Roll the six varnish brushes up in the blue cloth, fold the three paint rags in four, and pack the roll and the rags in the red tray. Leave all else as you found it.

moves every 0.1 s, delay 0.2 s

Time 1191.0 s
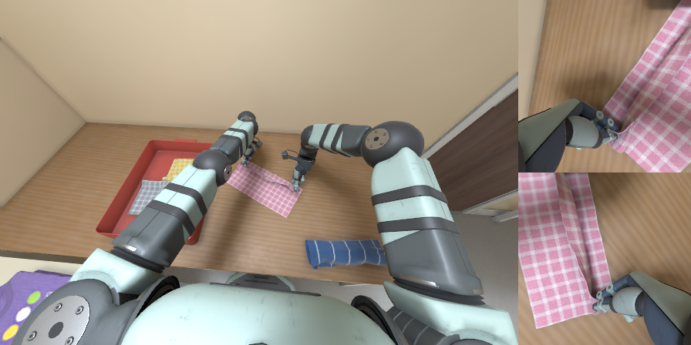C555 R538650334488561422505579561000t514538605i522544606m504540605r492536547e560556302 L484650368458575450457434438000t513465605i522460605m506461606r492464547e472581308 E505555

hold
R501499499 L499499497501500499500
R501499500 L500499498e498496501
R502499501501500500500 L500498499502500499500
R502500501 L499499499502500498500
R503500501501500500500 L499499499502500498500
R502500501501500500500 L500499500502500498500
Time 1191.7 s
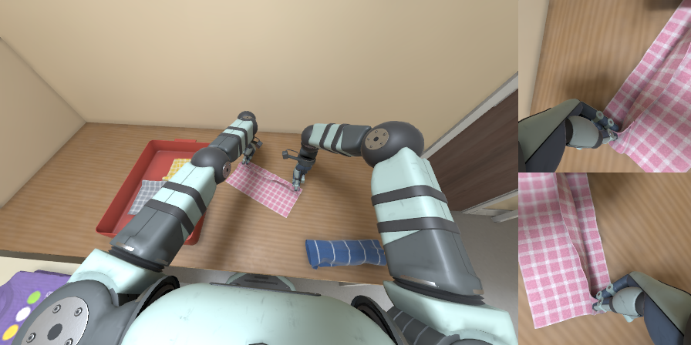C555 R538650334488562422505579562000t514538605i522544606m504540605r492536547e560556302 L484651368459577451456436437000t513465605i522460605m506461606r492464547e472579308 E505555

R502499501501500500500 L500499500502499498500
R502500500501500500500 L499499499502499499500
R502500500 L499499499502500499500
R502499500501500500500 L500499499502500499500
L499498498501500499500
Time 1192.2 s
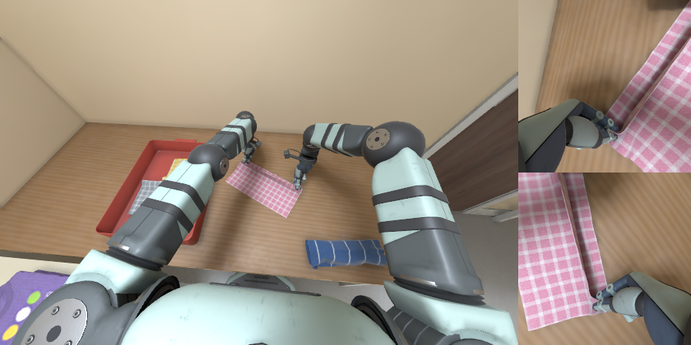C555 R540651335488563423505577563000t514538605i522544606m504540605r492536547e560556302 L485651370462580453455440434000t513465605i523460605m506461606r492464547e471577309 E505555

hold
R500500498
hold
hold
hold
Rt501520492i496490496m501494496 L499499497t501481492i495508497m498508495r500500501
